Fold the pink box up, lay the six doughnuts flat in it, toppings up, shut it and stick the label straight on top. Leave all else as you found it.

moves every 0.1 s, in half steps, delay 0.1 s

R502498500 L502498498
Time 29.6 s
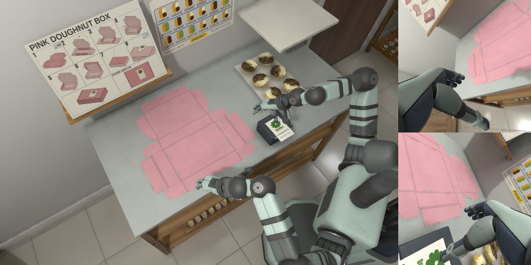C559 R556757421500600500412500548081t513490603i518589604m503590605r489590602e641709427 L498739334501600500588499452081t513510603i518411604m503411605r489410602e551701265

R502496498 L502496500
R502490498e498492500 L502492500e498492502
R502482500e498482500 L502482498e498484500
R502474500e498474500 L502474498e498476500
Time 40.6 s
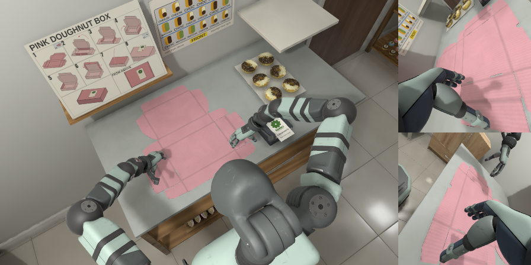C559 R532771396509600501402509482081t513490603i518589604m503590605r489590602e593676368 L440772369498600496459495409081t516509604i518411604m503410605r489410602e415679295

Lt544433474i504473480m500473490r497480490
Lt512426461m500474487r497477487
Lt487444468m500480486r497480485
hold
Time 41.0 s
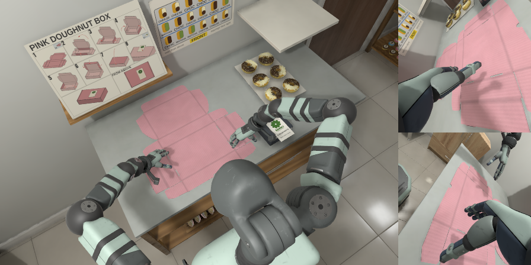C559 R532771396509600501402509482081t513490603i518589604m503590605r489590602e593676368 L440772369498600496459495409032t560425570i521385588m503377591r486384588e415679295

Lt489489494i501496495m500494494
Lt493496499r500498497
Rt504502501i500502499
Rt528520501i501511495m500507499r500503499 Lt498498499r500499499
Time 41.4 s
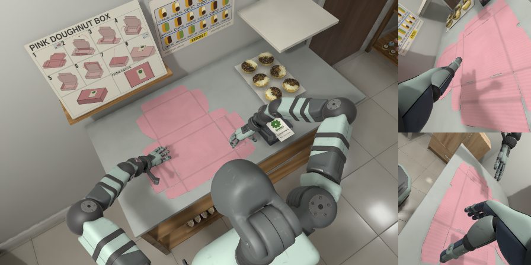C559 R532771396509600501402509482081t513490603i518589604m503590605r489590602e593676368 L440772369498600496459495409024t548414564i522383586m503371586r485379583e415679295

Rt548546491i503519490m500517496r499510496
Rt544567474i504527480m500532486r497520490 Lt499499499
Rt512574461m500529483r497522487 Lt498499500
Rt487556468m500515490 Lt501500500
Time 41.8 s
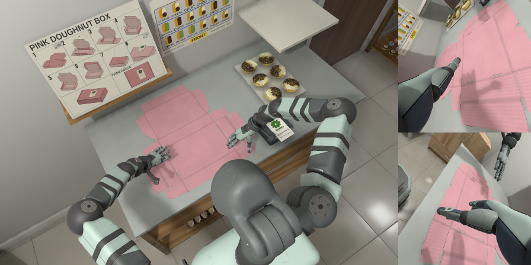C559 R532771396509600501402509482048t567556581i521613589m503620594r487609593e593676368 L440772369498600496459495409023t546412562i522383586m503371586r485378582e415679295

Rm500507493r499508493
Rt491510494i501504495m501504496r499508493
Rt493504499r499506494 Lt499500500
R502516498t496502499m500502498 L500516498t499500500
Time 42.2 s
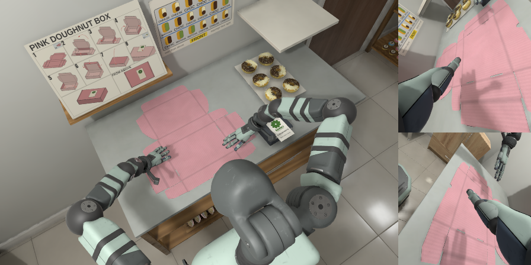C559 R532771396509600501402509482024t551585563i522616586m504627587r486620584e593676368 L440772369498600496459495409023t547413562i522383586m503371586r485378582e415679295

R502546502 L502546502i500497497
R502568508r500499500 L505570505
R502574510r500502497 L504576507i500497497e521566520
R502568508 L503570505500500500500i500498497e521562514
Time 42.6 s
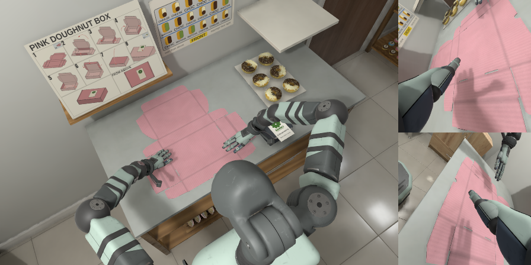C559 R532782398509600501402509482023t547587562i522617586m503629586r486618586e590681370 L441783370498600496459495409024t546413562i522381583m503371586r485378582e417685297

R502556502 L502560500i501498497e521554512
R502544498r499503496 L502548498e518548508
R502534498 L502536498e515538505
R500522498 L502522498i500498498e513524505
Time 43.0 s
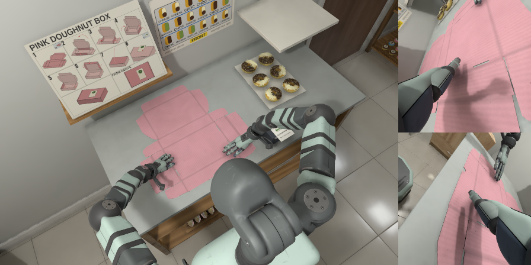C559 R533795399509600501402509482023t547587562i522617586m503629585r485619585e583691372 L441796371498600495459495409024t546413562i523381583m503371586r485378582e422699300

R500510498m500500501 L499510496
Ri500503497r500502496
L498502498i500498497m501501502
Ri500503497m500497503r500502496
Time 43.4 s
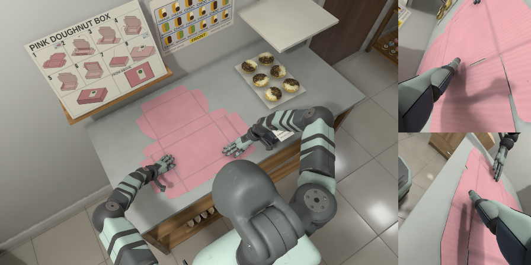C559 R533796399507600502402507482025t547587562i522619584m503631584r485620584e583692372 L441798371498600496459496409026t546413562i523379581m503370584r485378582e422700300

R498504492i500502497m500496504r499502496 L498504492m501501501
R496508480i500502497m500497503r499502496 L496508478
R492508463i500500499r500502495 L492510463i500499498
R491506447i500499501 L489508447i500500499m501504504
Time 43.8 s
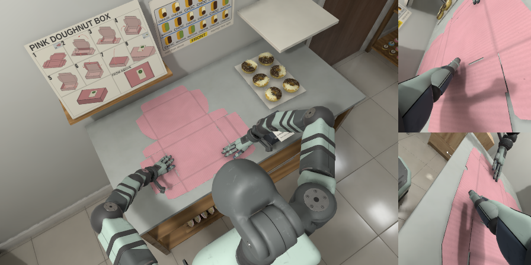C559 R532797397506600502402506482027t547587562i522622580m502631582r484621583e584692372 L441798369498600497459496409027t546413562i522379581m503368581r485378581e421700299

R489504439m503496504r501500498e508502498 L487506437m501505505
R489504437m504496505r501500500 L486504433m501505506
R491504437m504494507r500501501 L486504433i501500500m501507508
R491504437m505493508r500500502 L487506435i501500499m501507509r500501501
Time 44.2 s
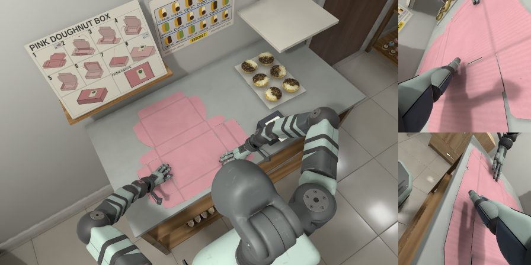C559 R529797385506600502402507482027t547587562i522621581m501632581r485622580e587691371 L438798357498600498459497409026t546413562i522379581m503368582r485378581e414697292

R491504437r500499502 L489506435r500501501
R491504437m505493508r500499501 L488506433m502506507r500501501
R491504437m506493509 L486506433494500501500i501500498m502507508
R491506437m506492509r500499500 L486506433i501500498m502508508
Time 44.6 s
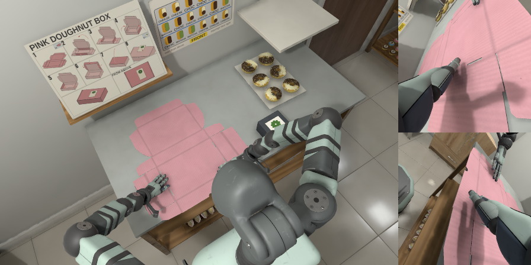C559 R526797373506600502402506483026t547587562i522621581m502631583r485622581e589691370 L435798345498600498459497409026t546413562i522380582m503369583r485378582e408695284

R491506437499496494500m506493508 L486506433i501500498m501508509
R491506437m505492508 L488508433i501499497m501509509
R493506438m505492509 L488508433i501498496e484500461
R493506438 L486508433i501498495m501509510
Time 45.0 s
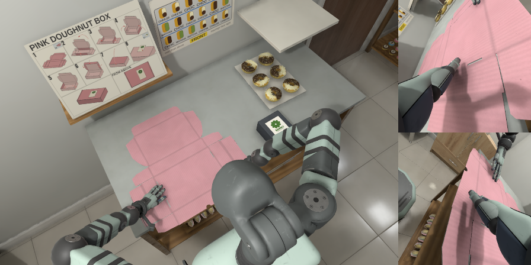C559 R523797361506600501402506482026t547587562i522620581m504630583r485621581e589692370 L433798333498600498459497409026t546413562i523380582m504369583r485379582e403693275

R493506436m504491510r500500501 L486508433494500501500i501499495m501508509
R493506436m504491509e482518504 L486506433i500501499m501509510
R494506444m504492509 L490506441i500500499m501511511r500499500
R497506456m504491509 L492506453i499501502m501511512
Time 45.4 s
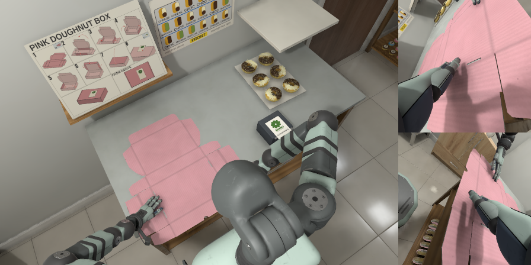C559 R520797348506600501402506482026t547587562i522620581m504630584r485622582e587695370 L430798320498600498460497409026t546413562i523380580m504369583r485378582e400692265

R500506469m504491510 L493508467i499502503m501511512
R503506483m504491509 L496508480i499501501m501512512
Rm504491509 Lm501511511
Li500499500
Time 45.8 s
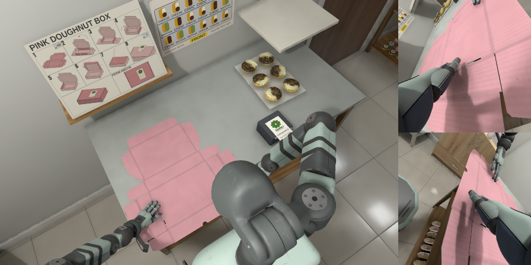C559 R519796344506600501402506482025t547587562i522620581m504630585r486621582e586697371 L429798316499600498459498409026t546413562i522380581m504369583r485378581e399691260

Rm504490510 Li500500501m501513512
L489496494496502501500i500500501m501513513
L466476503498508500500m501514513
L449462513500514500500m500512511
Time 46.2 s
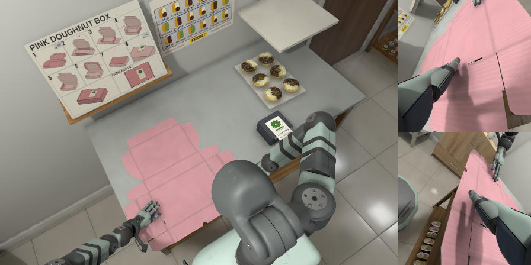C559 R519796344505600501402506482025t547587562i522620581m504630585r486621582e586697371 L427797316499600498458498409024t546413562i522379581m505374588r485378582e398691259

Rm503490510 L443458520502514500500m499509507
Rm503490509 L436466528506510501500m498505504
L427482534507508503500m498502502
R506502499501498496500m501493506 L420494539508508507500m498499500
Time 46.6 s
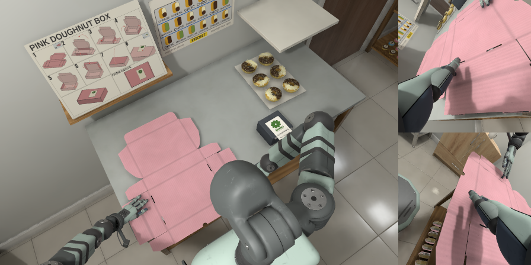C559 R519797343507600501402507481023t547587562i522620581m506626589r486621582e585697371 L411789323498600503449502414018t546413562i522379582m505384597r485378582e398685259

L417500544508506509500m498497498
R506506499m500495505 L415502544508506509500m499496497
R506508499m499496504 L415500544508506509500m500492493
R506510499m499497503 L419502543508506509500m500492493
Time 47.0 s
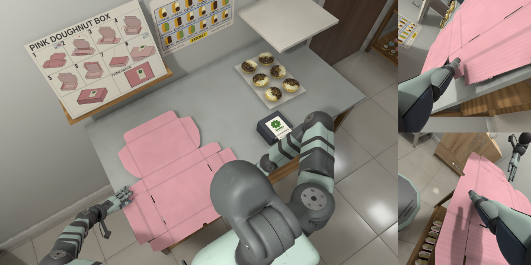C559 R519797343507600501402507481023t547587562i522620581m506625589r486621582e585697371 L395790332494599508445503417021t546413562i522379582m503380595r485378582e399688264

R504510499m498497503 L427504542510504508500m500493493
R504508499 L451512541508504507500m500496495
Rm498498502 L484520540
Rr499500500 L512526540
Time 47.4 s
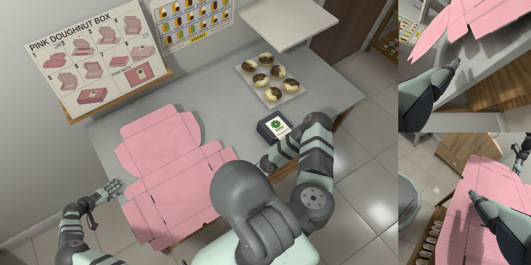C559 R520799343508600501402508481023t547587562i522620581m505625590r485622582e584698371 L382793343490599514441505419025t546413562i522379582m503372586r485378582e405702275

Rm499499501 L529530541
Rm498500500 L540526537
Rr500500499 L549512531
Rm498501499 L554500525
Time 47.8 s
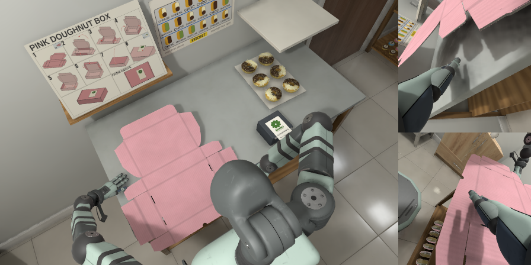C559 R520799343508600501402508481023t547587562i522620581m504626589r485622581e584698371 L388798350490598514441505419025t546413562i522379582m503371586r485378582e409707280

Rr500499500 L554498524
R502490500m498501498r500499501 L554498525e504492511
R500474500m498501498r500501500 L557498527
R500464498r500500501 L542498518
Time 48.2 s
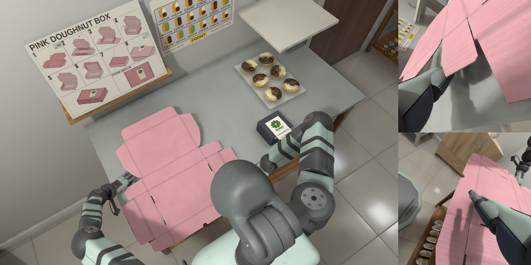C559 R520797343508600501402508481024t547587562i522620581m503627587r485622581e585697371 L400798356489598514442505419025t546413562i522379582m503371586r485378582e410704283

R500462498m499500501 L522498508t499500500
R485470499501504504500m501501500 Lt501500500
R462484502500512510500 Lt501500500
R440498504499518516500
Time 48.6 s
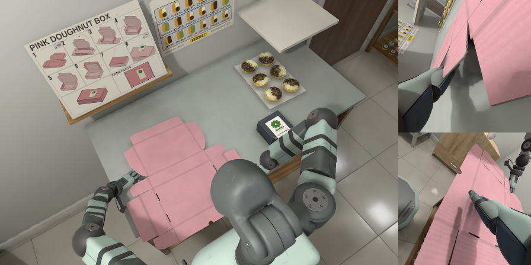C559 R517790344506600501402506483025t547587562i522620581m503628586r485622582e587693371 L405798358489598514441505419025t547413562i522379582m503371586r485378582e410703284

R426510507498522521500 Lm501500500
R420516508499524523500e465552499
R418516509501524524500
R424518508501522524500 L502496498
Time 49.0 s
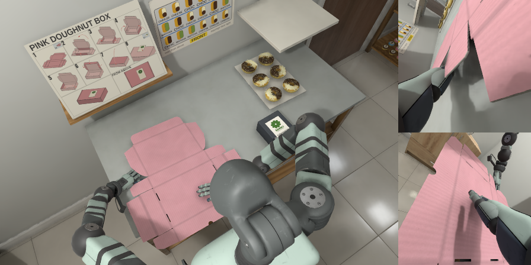C559 R500793346491600501400491500025t547587562i522620581m503629586r485622582e580700372 L404798358489598514441505419025t547413562i522379582m504371586r485378582e410703284

R432520506500520520500 Lm500500501
R449524502501516514500
R478532501502508508500 Lm499500500
R496538499m500500499 Lm500502502
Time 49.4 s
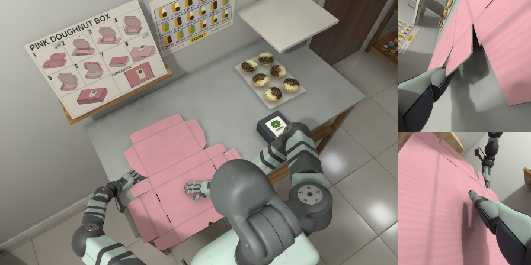C559 R487799347478598503403478514025t547587562i522620581m504629586r485622582e570713369 L404798358489598514441505419025t547413562i522379582m504372587r485378582e410703284

R502540500m500500499 Lm500500499
R504532497m500499501 Li500500499m500500499
R505518497m501499501 Lm500497496
L502496500502500500500
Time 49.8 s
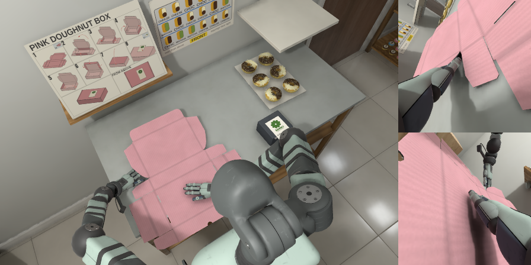C559 R486804348476597504404475514027t547587562i522622579m503632581r484624579e569717368 L404798358489598514442505419022t547413562i522382584m504375590r485378582e410703284

Rm501498503r501497503 Li501497496
Ri501497504m501497504r501497504
R505512497r501496505 L511490506500504498500i501497496
R505518497i501496505m502496505 L530480514497512496500
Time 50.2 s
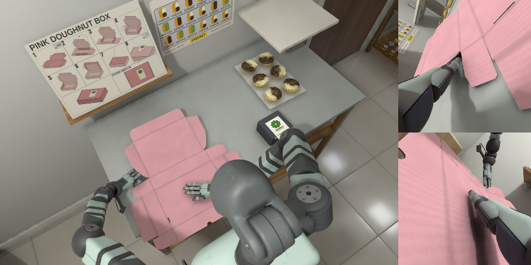C559 R486804348475597504404475514028t547587562i522623579m503632581r485624579e569717368 L404798358489598514441505419023t547413562i522381582m504374590r485378582e410703284

R505520495m502496506 L543472520495518495500i501497497
Ri501495506m502495507 L547468519494520493500
Ri501494507m502493508r501495506 L549460508494522491500i504495495m500497496
R505516495m502491510 L548450494492522489500i505495495
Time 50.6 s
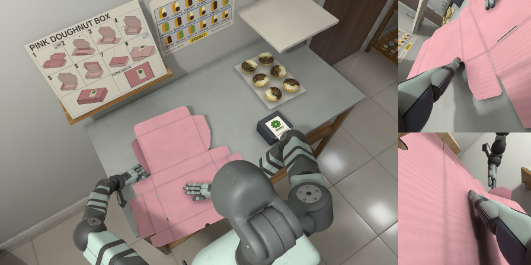C559 R486805348473596505405472514028t547587562i523623579m503632581r485624579e569718367 L412791362496599511432505427022t547413562i516383585m504374589r485378582e412698288

Ri500494507m502491510r501494507 L545444478490522490500i507495495
L541448463490524492500i508495494
R505518493i501494506m502491510r501494506 L543460450492524493500i510494493
Ri501494506m502491510 L541472442495522495500i509495493
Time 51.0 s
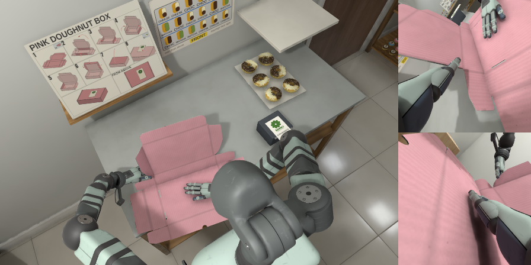C559 R486804348472596505405471515027t547587562i522622580m503631583r485623581e569719367 L420780355503600505422505437023t547413562i520380583m504374589r485378582e409686286

Ri501494507m502490511r501494507 L538486439497518496500i509496493
Ri500494507 L538498439498512498500
Ri500493507m502489511r501493507 L541506440t498499500e486486474
Ri500494506r501494506 L540514447t497499500i506497494e486498472
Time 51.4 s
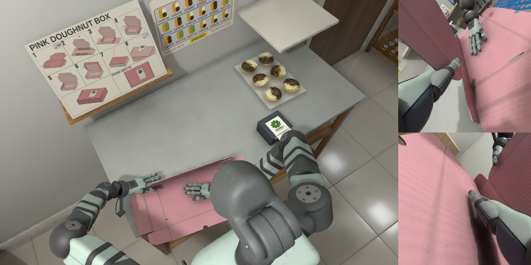C559 R486804348471596505405471514026t547587562i523621581m504630584r486622581e569719367 L426780343505600503418506443025t549413562i526378580m504374589r485378582e406682282

Rm501490511r500494506 L536520456i499498497e492500483
Rm501490510 L531524461t496498500i496500500e496504493
Ri499495505m500490510 L525520472i497501501e496508493
Ri498495505 L518510486t496497498i498501501e500504502
